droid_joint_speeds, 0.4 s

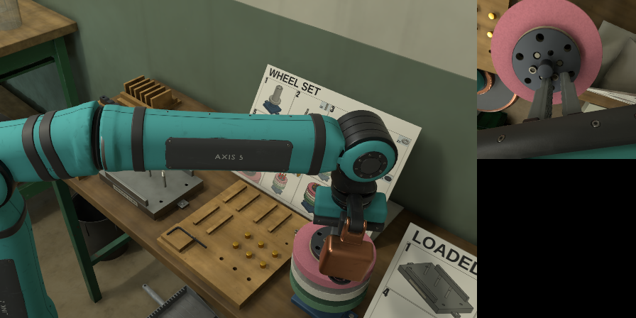R joints 61 1 94 0 85 103, 357 -531 1009, 0 0 -100, 28 -96 0, 13. Base. Camera -211 -608 1644, 70 34 -62, 44 -90 0

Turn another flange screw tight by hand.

[-0.01, 0.02, -0.02, 0.00, 0.00, -1.82, 0.88, 0.000, 0.000, 0.000]
